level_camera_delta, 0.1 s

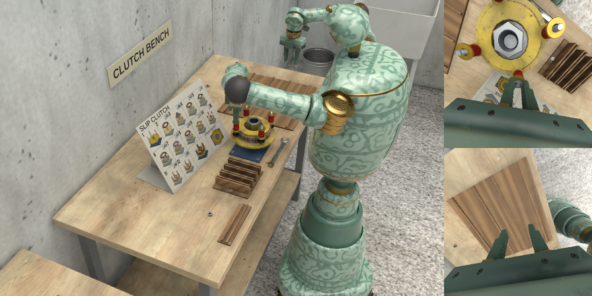R 317 1057 1947, 0 100 0, 81 0 -58, 43. L 51 1114 1560, 0 100 0, -10 0 -100, 16. Base. Camera 1273, 0 63 78, 100 1 0

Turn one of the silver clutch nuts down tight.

R501500499 L501499498500554500484 B500500500
